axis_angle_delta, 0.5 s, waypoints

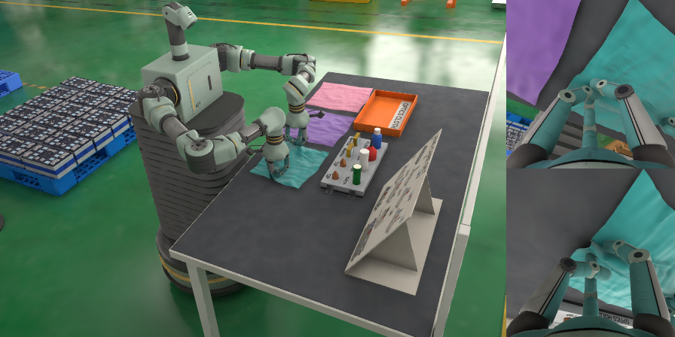R 487 -131 17, -2 1 -100, -4 100 1, 20, tips 0 23 116, 26 16 149, -1 1 142. L 482 72 39, 0 7 -100, 88 -48 -3, 6, tips 0 8 147, -11 4 137, -10 -9 146. Base. Camera 1138 -1270 990, -45 68 -58, 86 49 -9

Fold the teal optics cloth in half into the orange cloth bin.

right position: 0.2 -0.2 -0.3; rotation: -0.61 -0.79 0.05 0.8; gripper: 0.0; thumb: 0.0 0.0 0.0; index: -1.7 -1.1 -0.4; middle: -0.1 0.0 0.0
left position: 0.1 -0.1 -0.1; rotation: 0.58 0.82 0.05 0.1; gripper: 0.0; thumb: 0.0 -0.6 -0.3; index: 0.5 0.0 0.6; middle: 0.6 0.6 -0.3
base: 0.0 0.0 0.0
